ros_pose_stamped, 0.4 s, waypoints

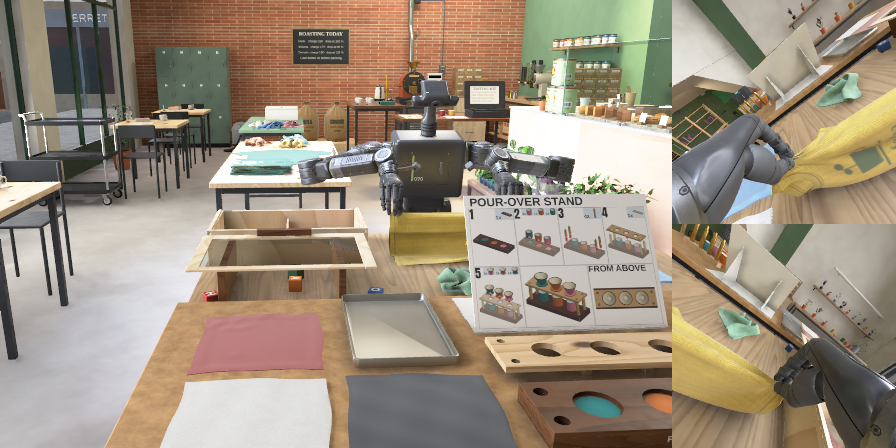R 598 -188 943, 40 2 -91, 91 3 40, 0, tips 15 38 124, 21 51 126, 5 51 126, -12 47 122, -28 49 109. L 584 168 943, 40 1 -92, -92 -4 -40, 0, tips 16 -38 124, 21 -50 126, 9 -51 126, -12 -47 122, -27 -49 109. Base. Camera 2424 -431 1391, -97 2 -26, 2 100 0
right_pose: {position: {x: 0.5977, y: -0.1879, z: 0.9426}, orientation: {x: 0.682, y: 0.702, z: 0.151, w: 0.141}}
right_gripper: {position: 0.0000}
right_thumb: {thumb_x: 0.0150, thumb_y: 0.0381, thumb_z: 0.1243}
right_index: {index_x: 0.0211, index_y: 0.0512, index_z: 0.1259}
right_middle: {middle_x: 0.0049, middle_y: 0.0506, middle_z: 0.1265}
right_ring: {ring_x: -0.0125, ring_y: 0.0471, ring_z: 0.1220}
right_little: {little_x: -0.0276, little_y: 0.0493, little_z: 0.1093}
left_pose: {position: {x: 0.5836, y: 0.1684, z: 0.9431}, orientation: {x: -0.706, y: 0.678, z: -0.142, w: 0.146}}
left_gripper: {position: 0.0000}
left_thumb: {thumb_x: 0.0159, thumb_y: -0.0380, thumb_z: 0.1239}
left_index: {index_x: 0.0213, index_y: -0.0504, index_z: 0.1257}
left_middle: {middle_x: 0.0087, middle_y: -0.0512, middle_z: 0.1261}
left_ring: {ring_x: -0.0124, ring_y: -0.0468, ring_z: 0.1220}
left_little: {little_x: -0.0271, little_y: -0.0486, little_z: 0.1094}
base: {forward: 0.0000, left: 0.0000, turn_left: 0.000}

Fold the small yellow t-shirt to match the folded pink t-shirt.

right_pose: {position: {x: 0.5664, y: -0.1896, z: 0.9109}, orientation: {x: 0.684, y: 0.706, z: 0.136, w: 0.128}}
right_thumb: {thumb_x: 0.0217, thumb_y: 0.0803, thumb_z: 0.0992}
right_index: {index_x: 0.0183, index_y: 0.0246, index_z: 0.1118}
right_middle: {middle_x: 0.0050, middle_y: 0.0367, middle_z: 0.1186}
right_ring: {ring_x: -0.0125, ring_y: 0.0477, ring_z: 0.1220}
right_little: {little_x: -0.0275, little_y: 0.0493, little_z: 0.1093}
left_pose: {position: {x: 0.5528, y: 0.1679, z: 0.9118}, orientation: {x: -0.708, y: 0.681, z: -0.127, w: 0.134}}
left_gripper: {position: 0.0005}
left_thumb: {thumb_x: 0.0215, thumb_y: -0.0783, thumb_z: 0.1001}
left_index: {index_x: 0.0182, index_y: -0.0252, index_z: 0.1125}
left_middle: {middle_x: 0.0051, middle_y: -0.0391, middle_z: 0.1183}
left_ring: {ring_x: -0.0124, ring_y: -0.0467, ring_z: 0.1220}
left_little: {little_x: -0.0270, little_y: -0.0486, little_z: 0.1094}
base: {forward: 0.0002, left: -0.0001, turn_left: 0.000}
